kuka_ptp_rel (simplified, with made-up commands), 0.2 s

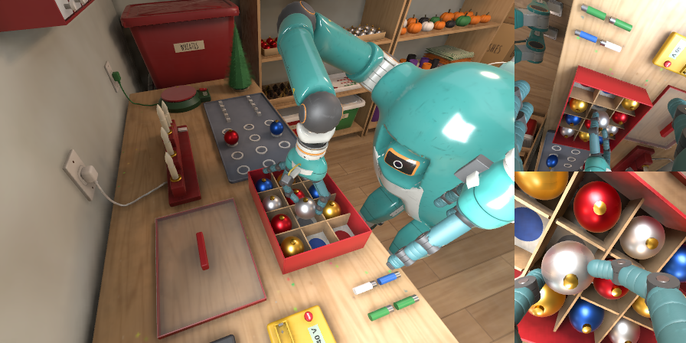R joints 144 38 -100 96 115 -76 136, 461 26 84, 7 -6 -100, 57 -81 9, 95, tips 0 -61 146, 12 -3 138, -12 105 127. L joints 39 132 12 118 -36 77 57, 370 252 221, 9 -24 -97, 95 33 1, 126, tips 0 75 145, 12 -74 147, -12 -74 147. Torso joints 384. Base. Camera 655 364 534, -20 -70 -69, -95 30 -4

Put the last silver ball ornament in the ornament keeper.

R: PTP_REL {A1 -0.77, A2 -0.57, A3 -1.55, A4 0.72, A5 -0.88, A6 2.30, A7 0.56}
R: GRIP(79.6)
